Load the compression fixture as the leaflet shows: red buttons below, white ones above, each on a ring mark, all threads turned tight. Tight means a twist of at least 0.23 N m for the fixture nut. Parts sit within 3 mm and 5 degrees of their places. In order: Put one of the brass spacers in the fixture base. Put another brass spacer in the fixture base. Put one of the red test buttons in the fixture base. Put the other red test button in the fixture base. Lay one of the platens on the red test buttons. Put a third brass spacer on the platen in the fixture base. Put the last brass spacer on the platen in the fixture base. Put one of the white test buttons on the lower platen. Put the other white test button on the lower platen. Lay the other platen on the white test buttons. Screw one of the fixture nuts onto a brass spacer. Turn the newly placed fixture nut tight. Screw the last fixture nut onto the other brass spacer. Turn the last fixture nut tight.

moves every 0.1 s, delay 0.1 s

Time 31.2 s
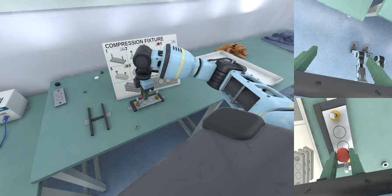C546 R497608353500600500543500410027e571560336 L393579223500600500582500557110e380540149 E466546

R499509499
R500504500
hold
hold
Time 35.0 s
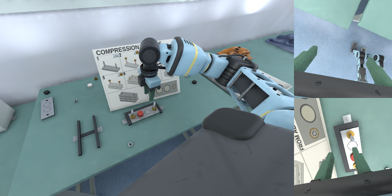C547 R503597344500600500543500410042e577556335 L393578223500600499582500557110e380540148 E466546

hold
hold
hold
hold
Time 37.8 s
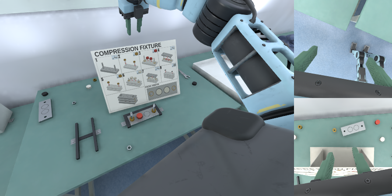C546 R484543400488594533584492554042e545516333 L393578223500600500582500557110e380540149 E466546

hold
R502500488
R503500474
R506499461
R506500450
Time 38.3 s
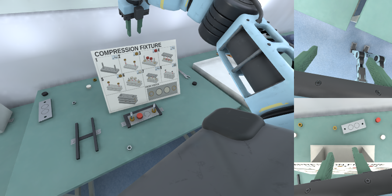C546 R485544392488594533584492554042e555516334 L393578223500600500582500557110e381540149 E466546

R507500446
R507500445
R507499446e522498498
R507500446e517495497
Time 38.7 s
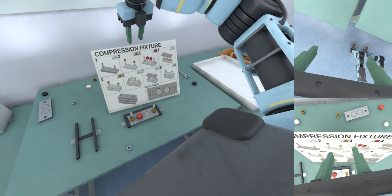C546 R488544369488594533584492554042e567516334 L393578223500600500582500557110e380540149 E466546

R507500445499501501500e514493496
R507500445
R506500445499500500500
R506500446
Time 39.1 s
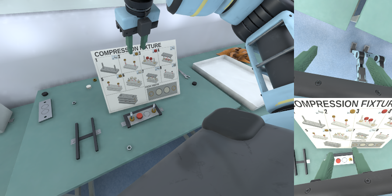C546 R492544345488594533584492553042e572514333 L393579223500600500582500557110e380540149 E466546

R509500450
R511499460e504491496
R510499497
R507500535
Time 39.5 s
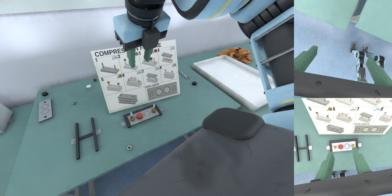C546 R496544327488594533584492554042e574512332 L393579223500600500582500557110e380540149 E466546

R507501554
R506501556
R506500555
R506499554e501504501
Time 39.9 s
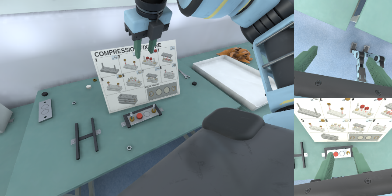C546 R498544346488594532584493553042e577517332 L393579223500600500582500557110e380540148 E466546

R506500552e499502501
R505500548501500500500e495502502
R504500537
R502499524
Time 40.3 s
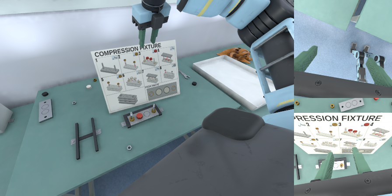C546 R501544371488594531584493553042e576519333 L393579223500600500582500557110e380540149 E466546

R501499512
R500499504
hold
hold
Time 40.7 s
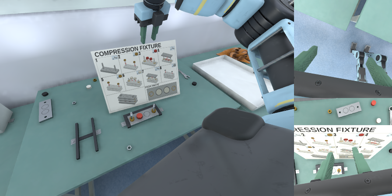C546 R501544375488594532584492553042e576519334 L393579223500600500582500557110e380540149 E466546

hold
B506497500
B515491500
B527484500
B537478500
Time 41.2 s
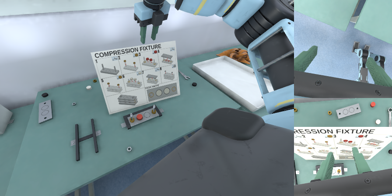C546 R501543375488594533584492553042e576519337 L393579223500600500582500557110e380540152 E466546

B545473500
B550470500
B553468500
B554467500
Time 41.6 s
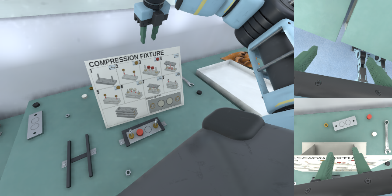C546 R501544375488594533584492553042e576519337 L393579223500600500582500557110e380540152 E466546

R500501501 B552468500
B548471500
B542476500
B534481500
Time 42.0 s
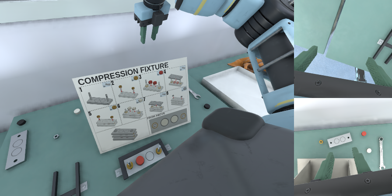C547 R501544375488594532584492553042e575519335 L393579223500600500582500557110e380540150 E466546

B524486500
B513492500
hold
hold
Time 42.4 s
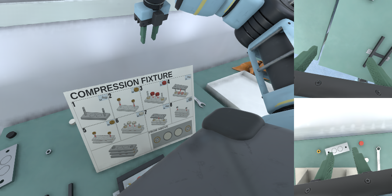C547 R501544375488594532584492553042e576519333 L393579223500600499582500557110e380540148 E466546

hold
hold
hold
hold
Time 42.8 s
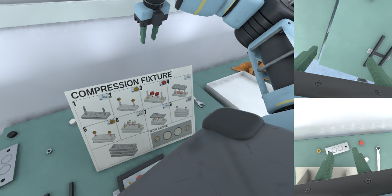C546 R501544375488594532584492553042e576519334 L393579223500600500582500557110e380540149 E466546

hold
hold
hold
R509508501498504500500
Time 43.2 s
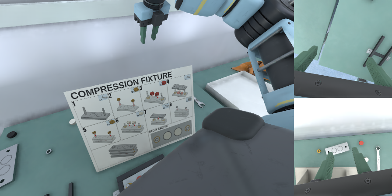C546 R501544375488594532584492553042e576519334 L393579223500600500582500557110e380540149 E466546

R519516502496509499500
R530526504494515498500
R539534504491521498500
R544538504489524499500
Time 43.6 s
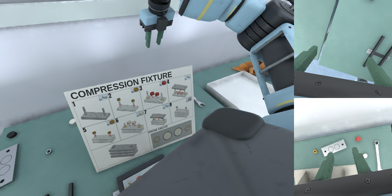C546 R511552376495596527592494539042e583524333 L393579223500600500582500557110e380540149 E466546

R544539504489525500500
R544539504489525501500e526515493
R542538504490525502500
R541539504490525503500
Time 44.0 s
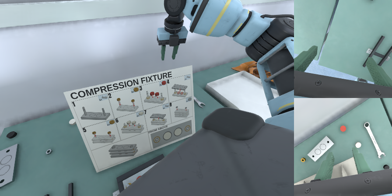C546 R530569378502599511600498502042e594532331 L393579223500600500582500557110e380540149 E466546

R536542506491525503500
R518545511494525502500
R497547516498526501500
R477545518500526500500e475509512
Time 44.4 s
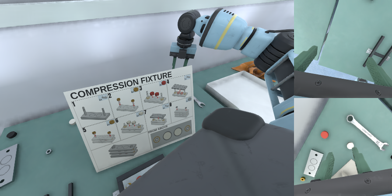C546 R541588382500600499593500464042e596539330 L393579223500600500582500557110e380540149 E466546

R467540517501526500500
R467536514501523500500
R475534511501519500500
R485526507501513500500
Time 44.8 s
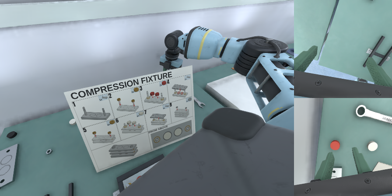C546 R529606389500600499574499433042e583544336 L393579223500600500582500557110e381540149 E466546

R493518503501506500500
R498509501
R499503500500500500500
hold
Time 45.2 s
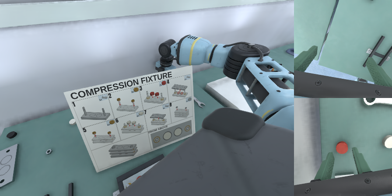C546 R526613390500600500568500426042e580546336 L393579223500600500582500557110e380540149 E466546

hold
R502507502
R503514504
R502517503
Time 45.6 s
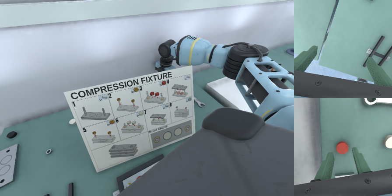C546 R527615391500600500568500426042e579548336 L393579223500600500582500557110e380540149 E466546

R500513501
R500508500
hold
R500500500500500501503
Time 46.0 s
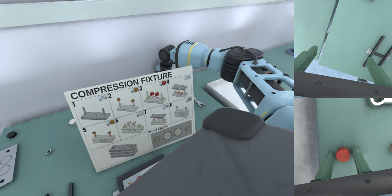C546 R527620391500600500568500426041e579549336 L393579223500600500582500557110e380540149 E466546

hold
hold
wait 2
R500500500500500500460
R500500500500500500460
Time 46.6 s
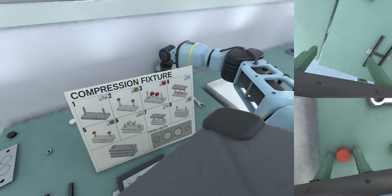C546 R527620391499600500568500426044e579549336 L393579223500600500582500557110e380540149 E466546

R500500500500500500460
R500500500500500500472
hold
hold
R500496500
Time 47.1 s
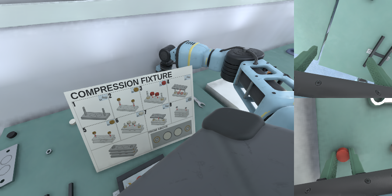C546 R527620391499600500568500426026e579549336 L393579223500600500582500557110e380540149 E466546

R500488500e502491500
R500477500
R500466500
R500462500
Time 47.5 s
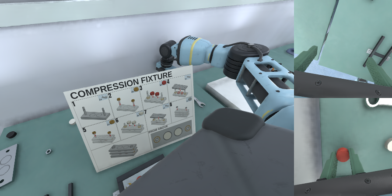C546 R527610391499600500568501426026e581544336 L393579223500600500582500557110e380540149 E466546

R500465500
R500473500
R500481500
R501489500
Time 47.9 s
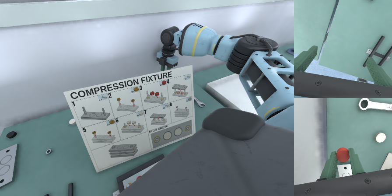C546 R527598391499600500568500426026e581540336 L393579223500600500582500557110e380540149 E466546

hold
R500499500
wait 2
B499501497
B496503488
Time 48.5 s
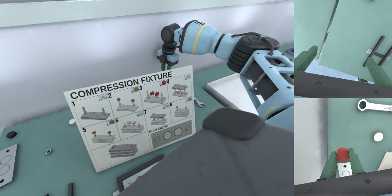C546 R527596391499600500568500426026e581540336 L393579223500600500582500557110e380540149 E466546

B491507476
B487511463
B483515452
B480518442
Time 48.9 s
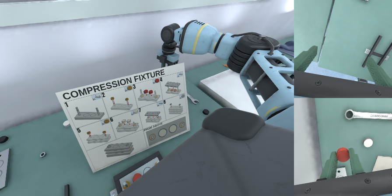C546 R527597391499600500568500426026e584540333 L393579223500600500582500557110e379540150 E466546

B478520435
B476521429
B475523426
B475523425
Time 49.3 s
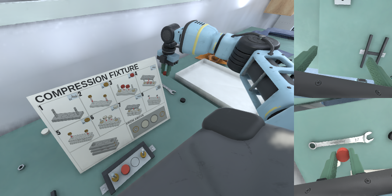C546 R527596391499600500568500426026e585540332 L393579223500600500582500557110e379540151 E466546

B475523426
B476522429
B478520435
B481517442
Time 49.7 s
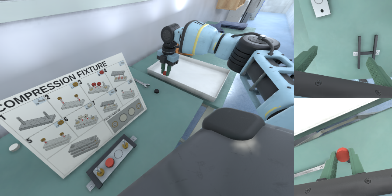C546 R527596391499600500568501426026e584540333 L393579223500600500582500557110e379540151 E466546

R499501501500500499500 B484514451
B487511462
B491508474
R500500500 B495504487
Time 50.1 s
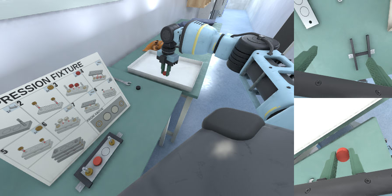C546 R527596391500600500568500426026e582540335 L393579223500600500582500557110e380540149 E466546

hold
hold
hold
hold
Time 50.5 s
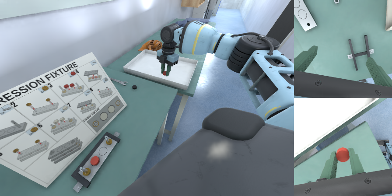C546 R527597391500600500568500426026e581540336 L393579223500600500582500557110e380540149 E466546

hold
hold
hold
E502500
E517501
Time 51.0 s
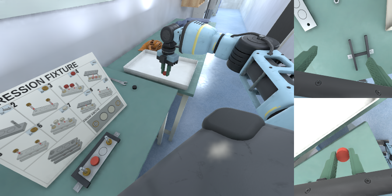C546 R527596391500600500568500426026e581540336 L393579223500600500582500557110e380540149 E466546

E544502
E576504
E607505
E632506
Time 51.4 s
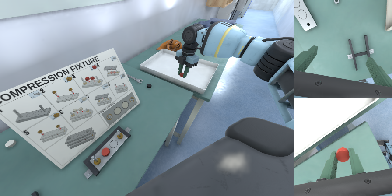C547 R569596378500600500546500411026e606540311 L395578252500600500594500533110e363540184 E481547

E647507
E650507
E643507
E625506
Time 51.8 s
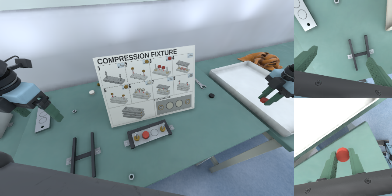C549 R644596309500600500483500401026e633539232 L429578311500600500595500470110e362539276 E518549

E598505
E564503
hold
hold
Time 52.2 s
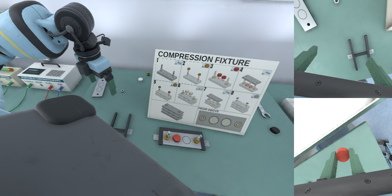C550 R661595255500600500451500413026e626539187 L460577331500600500579500439110e386539320 E538550

hold
hold
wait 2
R498500501
R488500504500499500500
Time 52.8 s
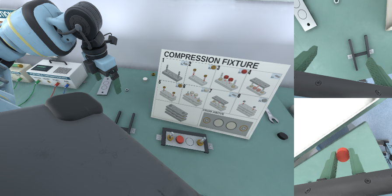C550 R662595253500600500450500414026e625539185 L462577332500600500579500438110e387539322 E539550

R476500507500498500500
R463500511500497500500
R454500514500496500500
R450501516500496500500e500498503
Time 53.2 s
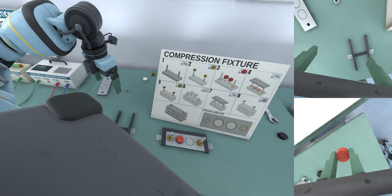C550 R649595257501600500453500412026e625539184 L462577332500600500579500438110e387539322 E539550

R449501516500496501500e500498507
R449500516500495501500e499497510
R449500516500495501500e499498513
R449500517501496500500e499499516
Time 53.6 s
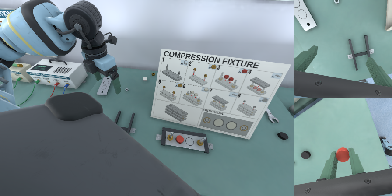C550 R627596264500600500459500409026e625538188 L462578332500600500579500438110e387539322 E539550

R449503515500496500500e498500521
R449499516500495500500
R448501516500495501500
R449502516500496501500
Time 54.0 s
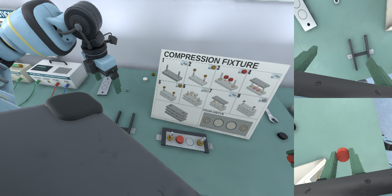C550 R604596271501600500465500406026e624538198 L462578332500600500579500438110e387539322 E539550

R450500516500496501500e492498532
R449500516500495500500e490496534
R448500516500495500500e488498535
R449501516500496500500e484499538
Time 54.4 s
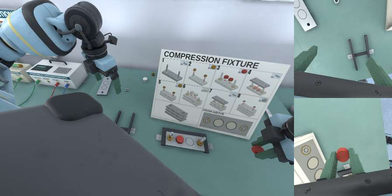C550 R582596277500600500472500404026e619537213 L462577332500600500578500438110e387539322 E539550

R449501516500496501500e481499539
R449501516501495501500
R449501516501495500500
R449503515500496500500
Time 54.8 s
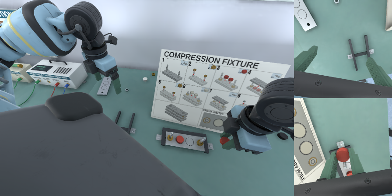C550 R559596284500600500478500402026e610537230 L462577332500600500578500438110e387539322 E539550

R454509514500496500500
R471524510e482511521
R489537504e492517509
R498533500
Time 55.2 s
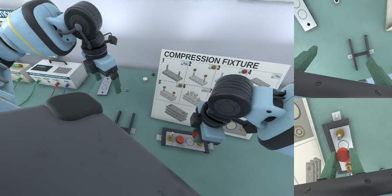C550 R543604289501600500482500402026e602542240 L462578332500600500578500438110e387539322 E539550

R500522500
R501511501
hold
hold
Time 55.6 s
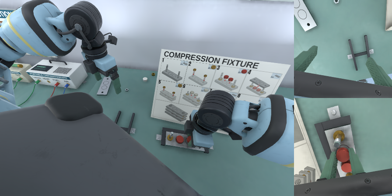C550 R543612289500600500483500402026e601545240 L462577332500600500578500438110e387539322 E539550

R500500500
hold
hold
R500504499
R500508499500499501500
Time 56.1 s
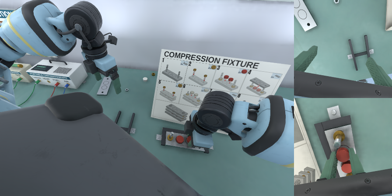C550 R543613289500600500482500402026e601546240 L462577332500600500579500438110e387539322 E539550

R500506499
R500502500500500500500
hold
hold
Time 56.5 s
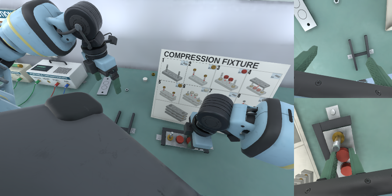C550 R543614289500600500483500401026e601547240 L462577332500600500579500438110e387539322 E539550

hold
R500500500500500500515 L500500500500500500460
hold
hold
hold
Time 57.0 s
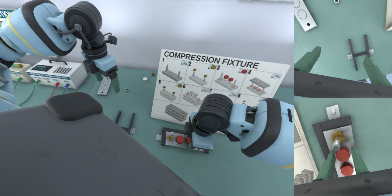C550 R543614289500600500483500401041e601547240 L462577332500600500578500438081e387539322 E539550

hold
hold
R500498500 L499501502
R500488500 L494506509500496500500
